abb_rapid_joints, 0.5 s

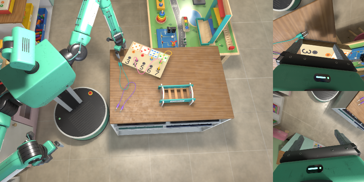R joints 97 45 -64 116 -70 115 -103, 458 -203 486, 0 0 -100, 0 100 0, 110. L joints 47 127 -121 123 57 -14 35, 55 605 76, 12 5 -99, -35 94 0, 110. Torso joints 704. Base. Camera 770 72 1491, -24 25 -94, 69 72 1
T_ROB_R: MoveAbsJ [97.3,45.4,-63.8,116.2,-69.9,115.2,-103.5], vmax, fine, tool0;
T_ROB_R: g_MoveTo 110.0;
T_ROB_L: MoveAbsJ [46.7,126.5,-121.2,123.4,56.9,-14.3,34.9], vmax, fine, tool0;
T_ROB_L: g_MoveTo 110.0;
Set_torso [704.5];
Set_base [0.0,0.0,0.0];

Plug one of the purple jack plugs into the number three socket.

T_ROB_R: MoveAbsJ [97.2,45.5,-63.8,116.4,-70.1,115.1,-103.5], vmax, fine, tool0;
T_ROB_L: MoveAbsJ [58.8,123.9,-131.1,119.0,48.2,-15.6,41.9], vmax, fine, tool0;
Set_torso [706.2];
